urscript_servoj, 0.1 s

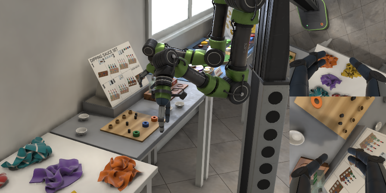R joints 15 -4 104 -17 -113 -28, 446 -344 166, 38 -8 -92, 91 21 36, 49, tips 0 -34 146, 12 33 147, -12 33 147. L joints 20 -4 129 -35 -100 -134, 388 399 312, 0 0 -100, 17 99 0, 59, tips 0 38 145, 12 -38 146, -12 -38 146. Torso joints 807. Base. Camera 448 1647 968, 0 -92 -40, -100 0 -1
servoj([0.2552, -0.0712, 1.8220, -0.2957, -1.9727, -0.4850]) # right
rq_move(155) # right
set_thumb([0.000, -0.034, 0.146]) # right
set_index([0.012, 0.033, 0.147]) # right
set_middle([-0.012, 0.033, 0.147]) # right
servoj([0.3495, -0.0723, 2.2479, -0.6058, -1.7442, -2.3314]) # left
rq_move(136) # left
set_thumb([0.000, 0.038, 0.145]) # left
set_index([0.012, -0.038, 0.146]) # left
set_middle([-0.012, -0.038, 0.146]) # left
set_torso([0.807])
set_base([0.000, 0.000, 0.0000])

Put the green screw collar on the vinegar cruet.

servoj([0.0187, -0.0656, 1.7592, -0.4821, -1.9728, -0.8694]) # right
rq_move(135) # left
set_index([0.012, -0.038, 0.147]) # left
set_middle([-0.012, -0.038, 0.147]) # left
set_base([0.000, 0.000, 0.0001])
